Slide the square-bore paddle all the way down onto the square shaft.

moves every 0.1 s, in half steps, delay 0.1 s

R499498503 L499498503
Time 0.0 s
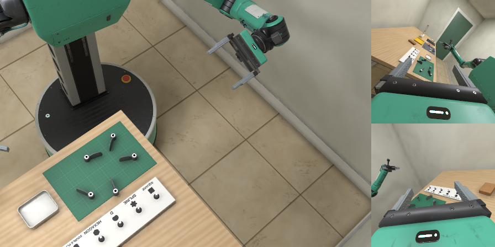C561 R397765355598507482481512402110e290787437 L538756431423507436440459568110e560802542

L483508488505494497500
L457524468515486495500
L437536455521480492500
L429542448521476489500
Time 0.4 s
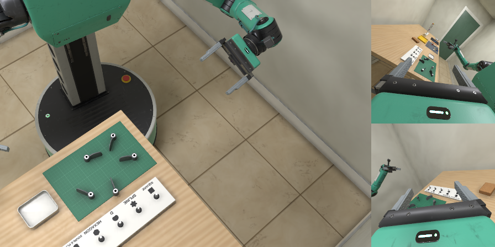C561 R397765355598507482481512402110e290787437 L528762423431518430431455556110e562800542

L428542446521474487500e514482475
R501498502 L430544445520476486494e512488458
L429544448520476486500e506494441
L428544446519476484491e496506426
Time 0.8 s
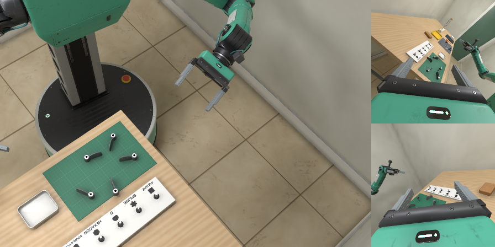C561 R397765355598507482481512402110e290787437 L512772410448536423417456535095e564797533

L428544446516476483500e484518410
L428544446513476482491e470526401
L431542447512476483500
L431542447511476481491
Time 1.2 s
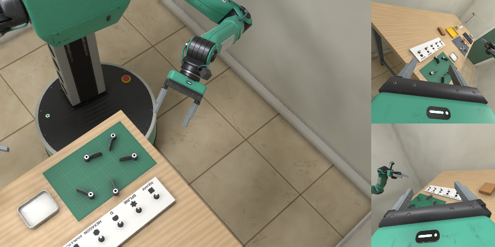C561 R397765355598507482481512402110e290787437 L497782398468550420408465515077e558802513

L434542448511478481500
L434544448508478480492
L436544447505476479500
L434544448504476480491
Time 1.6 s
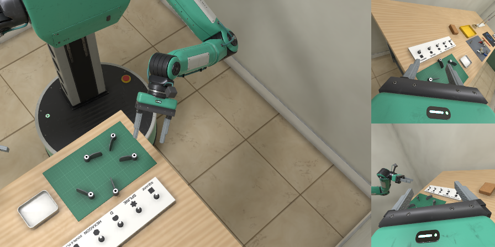C561 R397765355598507482481512402110e290787437 L482792386490558419402479497060e544808491

L441540454503480483500e455488424
L453532463500484487500e519418421
L464526469500484487500e550366412
L469530469501484488491e531354406
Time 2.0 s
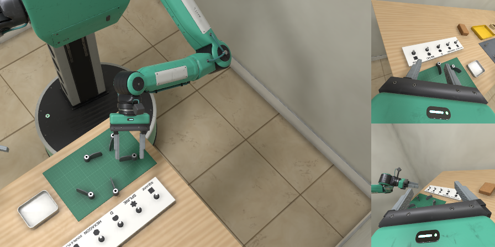C561 R397765355598507482481512402110e290787437 L472799378505558419402489485060e543793473

L463538462498482487500e493360401
L464544460497482486491e459384404
L477540467498484487500e451422428
L489532479500488491500e459456454
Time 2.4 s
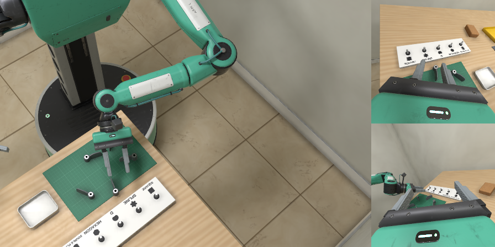C561 R397765355598506482481512402110e290787437 L465808369522555420404498472042e537769454

L496514493500494496500e478480478
L500502500
hold
hold
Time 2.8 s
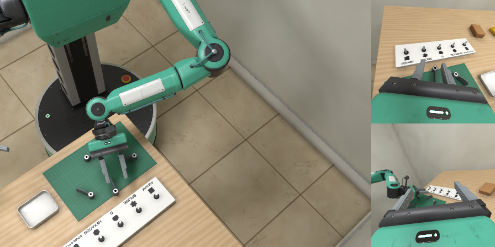C561 R397765355598507482481512402110e290787437 L465810367526555420405500470042e535766451

hold
L499498503
L500496504
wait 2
L500498504
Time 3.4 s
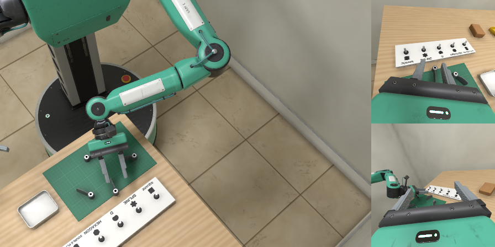C561 R397765355598507482481512402110e290787437 L465810368525555420405500470042e535766451

hold
hold
L499512494e493500495
L497530481e486496489
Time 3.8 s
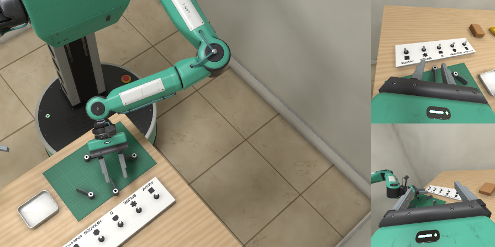C561 R397765355598507482481512402110e290787437 L465812367526555420405500470042e534766451

L496540478500502500500e479494486
L496542479e479494486
L497538486e482494487
L498532492e483494488
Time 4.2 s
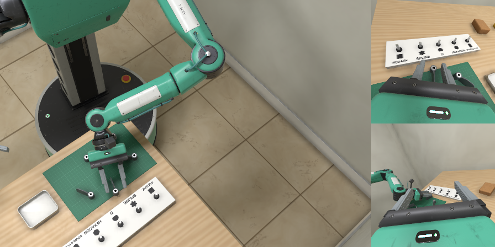C561 R397765355598507482481512402110e290787437 L464821362525555420404500470042e530765448

L501524497e489494492
L500516500e490496494
L499510503e494500496
Le494500496
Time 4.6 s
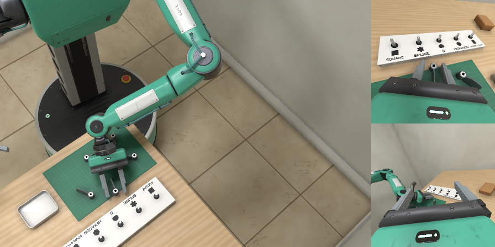C561 R397765355598507482481512402110e290787437 L464825361525555420404500471042e529764447

hold
L501500502500500500460
L501500502500500500460
L501498502500500500462
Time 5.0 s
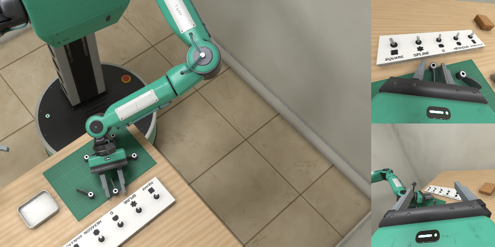C561 R397765355598506482481512402110e290787437 L463825361525555420404500471019e528764446

hold
hold
L502482504e500480496
L502460504e502452490
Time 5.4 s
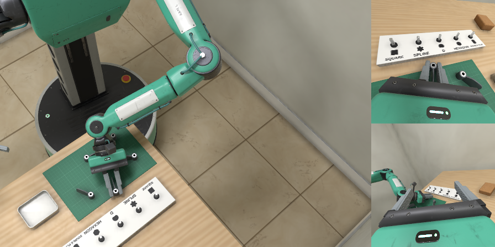C561 R397765355598507482481512402110e290787437 L464823362525554420404500471018e529762446

L509448500e507440492
L516448501e516452501
L516462501
hold
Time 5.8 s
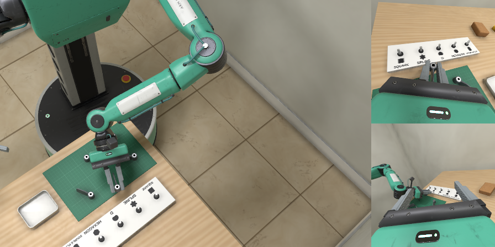C561 R397765355598507482481512402110e290787437 L467814361525555420404500471018e531752446

hold
L501498502
hold
hold
hold
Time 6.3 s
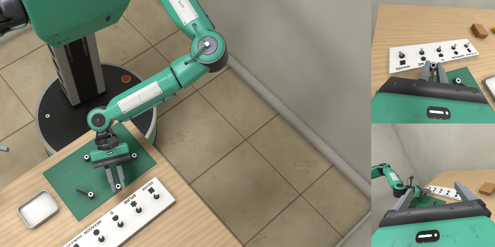C561 R397765355598507482481512402110e290787437 L467814361525555420404500471018e531752446

L502498504
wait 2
L531492500500490500500
L564486497500478500500
L580484495500472500500
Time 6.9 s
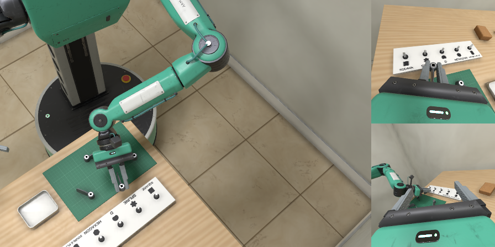C561 R397765355598507482481512402110e290787437 L476812361533555423408500461018e534752447

L581486497500470500500e516494510
L575490498500472500500e513492507
L566496498500476500500
L553506498500482500500
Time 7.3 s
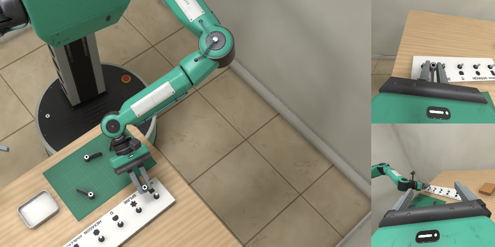C561 R397765355598507482481512402110e290787437 L490811360546555431417500445018e537751449

L539512498500488500500
L521514501
L506512504
L502508504
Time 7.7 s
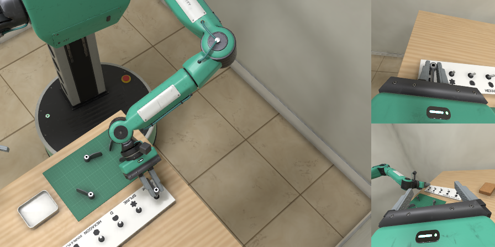C561 R397765355598507482481512402110e290787437 L496815359550555433420500440018e538753450

hold
hold
hold
L498500501497500499500
L499504498
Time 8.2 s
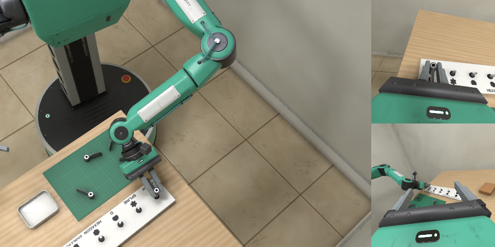C561 R397765355598507482481512402110e290787437 L496815359550555433420500440018e538754450

L500506500e489496492
L499504503e492486493
L499502503e492484493
L502502504e492486493
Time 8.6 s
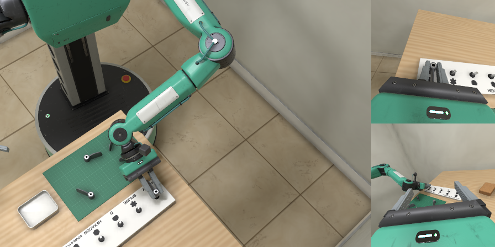C561 R397765355598507482481512402110e290787437 L495817359550554433420500441018e537752449

L502502504e492490493
L501502502e496500497
hold
L499498503
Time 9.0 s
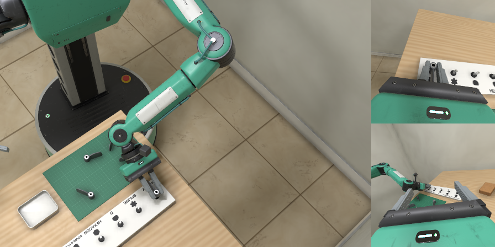C561 R397765355598507482481512402110e290787437 L496817359550554433420500440018e536750449

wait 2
L499504503
L499510503
L499514503
L499512503
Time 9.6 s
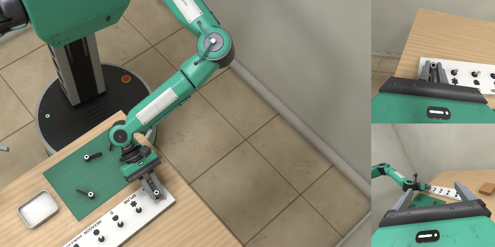C561 R397765355598507482481512402110e290787437 L496819359550554433420500440018e536752449

L499510503
L499506503
L499502503
hold
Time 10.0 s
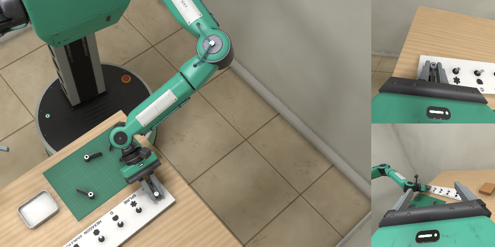C561 R397765355598507482481512402110e290787437 L496821359551554433420501440018e535753449

hold
L499500503500500500512
hold
hold
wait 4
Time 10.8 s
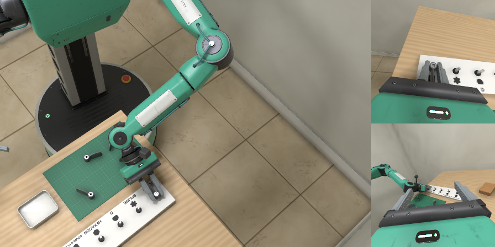C561 R397765355598507482481512402110e290787437 L495822359550554433420501440030e535753448

hold
L500486504500500500512
L497470508
L492454515
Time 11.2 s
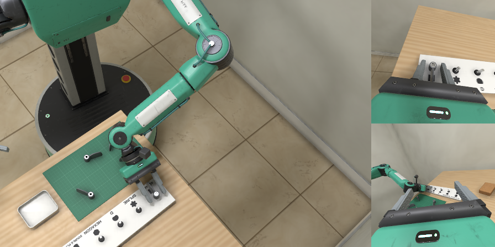C561 R397765355598507482481512402110e290787437 L495820359550554433420501440042e536752449

L485440523
L478434531e504458500
L474442538
L474450538
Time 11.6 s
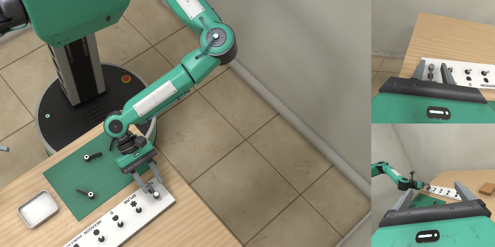C561 R397765355598507482481512402110e290787437 L491808364550554432420501441042e537744449

L476460537
L483472529
L493488513
hold
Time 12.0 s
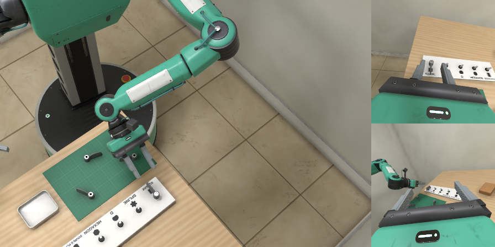C561 R397765355598506482481512402110e290787437 L487800371550554433420501440042e538741449

L501498502
hold
hold
hold
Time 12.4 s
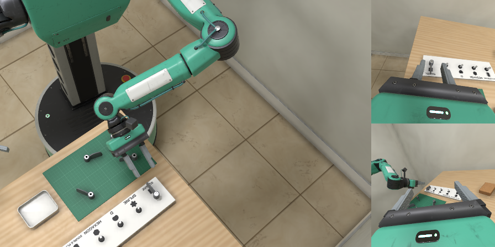C561 R397765355598507482481512402110e290787437 L487800371550554433420501440042e538741449

hold
hold
hold
hold
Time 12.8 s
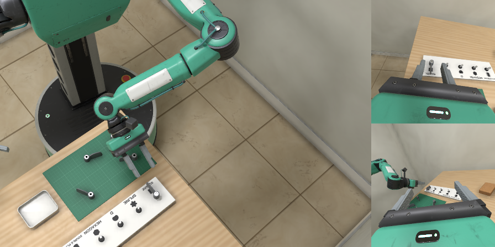C561 R397765355598507482481512402110e290787437 L487800371550554433420501440042e538741449

done
